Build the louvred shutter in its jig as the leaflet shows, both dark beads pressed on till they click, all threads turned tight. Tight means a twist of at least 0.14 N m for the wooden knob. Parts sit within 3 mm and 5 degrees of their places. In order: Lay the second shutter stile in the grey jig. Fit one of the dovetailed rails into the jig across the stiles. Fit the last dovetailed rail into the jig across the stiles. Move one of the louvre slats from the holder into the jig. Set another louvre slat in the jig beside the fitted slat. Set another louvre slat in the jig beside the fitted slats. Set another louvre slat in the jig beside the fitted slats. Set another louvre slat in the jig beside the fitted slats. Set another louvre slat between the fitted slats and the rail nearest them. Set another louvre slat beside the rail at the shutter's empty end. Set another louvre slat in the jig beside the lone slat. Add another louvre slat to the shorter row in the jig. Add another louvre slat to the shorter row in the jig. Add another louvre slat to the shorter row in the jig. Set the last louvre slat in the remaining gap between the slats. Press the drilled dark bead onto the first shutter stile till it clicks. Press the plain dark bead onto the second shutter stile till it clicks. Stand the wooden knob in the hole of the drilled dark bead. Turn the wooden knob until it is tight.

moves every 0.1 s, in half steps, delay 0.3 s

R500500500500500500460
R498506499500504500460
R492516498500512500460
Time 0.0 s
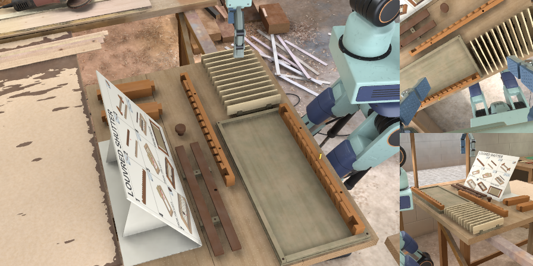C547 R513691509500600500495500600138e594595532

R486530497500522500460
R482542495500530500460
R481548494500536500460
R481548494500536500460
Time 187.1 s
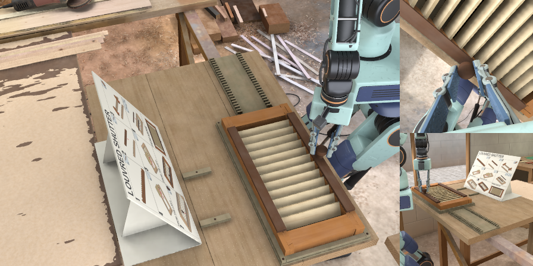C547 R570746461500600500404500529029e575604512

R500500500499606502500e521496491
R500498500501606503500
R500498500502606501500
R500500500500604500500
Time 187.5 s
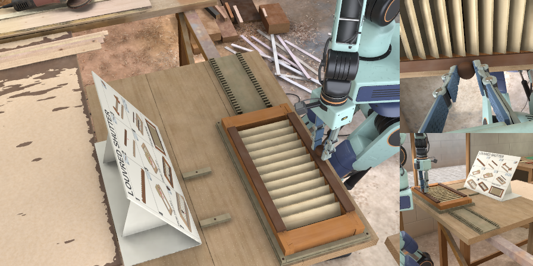C547 R570746461501600500453500588029e581603509

R500500500500604500500
R500500500500604500500
R500500500500604500500
R500500500500606500500
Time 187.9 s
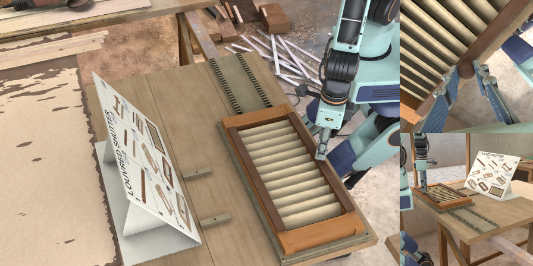C547 R570746461500600500540500592029e586603507

R500498500500604500500
R500500500502606501500
R500500500502598501500
R500498500500562500500
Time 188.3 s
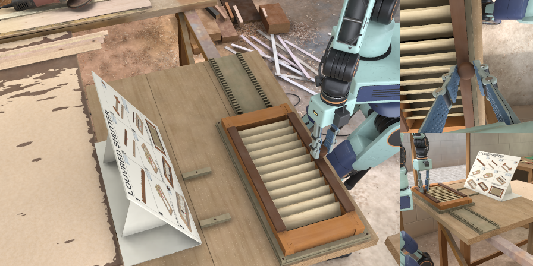C547 R570746461500600500593500536029e590602505

R499498502500524500500
hold
hold
hold
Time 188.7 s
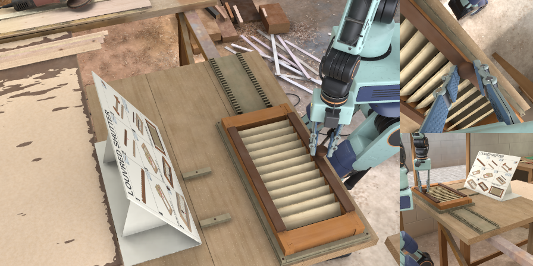C547 R570746461500600500598500482030e594602502

hold
hold
R499498502
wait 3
R500498500499498502510
R500498500499488502500
R500498500500452500500
R500500500500414500500
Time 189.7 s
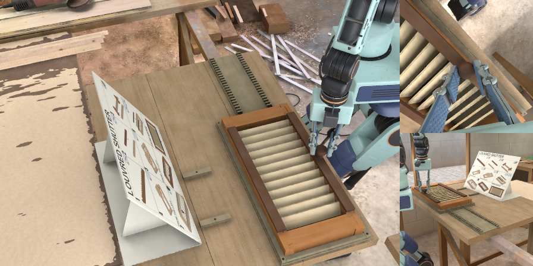C547 R570746461500600500598500481029e594602503

R500500500500398500500
R500500500500394500500
R500500500500394500500
R500500500500394500500
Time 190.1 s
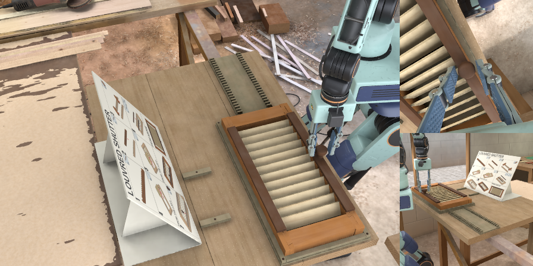C547 R570746461500600500600500506039e593602504

R500500500500392500500e472502514
R500500500500394500500
R499500502501394498500
R502500501501392498500
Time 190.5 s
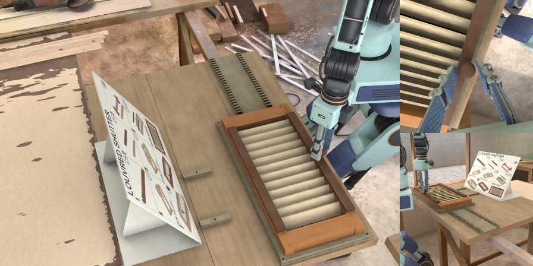C547 R570746461500600500557501582039e589602506

R500500500500394500500
R500500500500392500500
R500500500500394500500
R500500500500396500500
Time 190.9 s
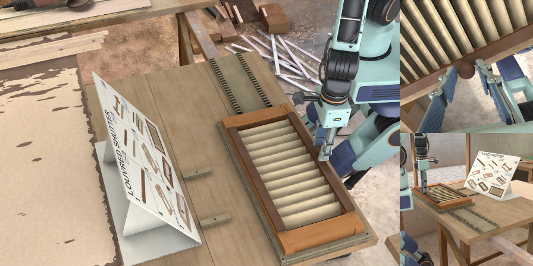C547 R570746461500600500481500598039e583603509

R500502500500394500500
R500502500501392498500
R500500500501394498500
R500500500500396500500e463512518
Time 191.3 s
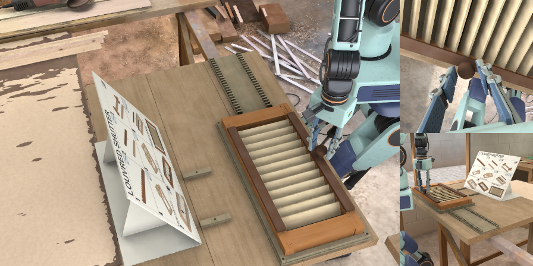C547 R570746461499600500416500555039e578604512

R500500500500394500500
R500500500500402500500
R500500500500438500500
R500500500500478500500
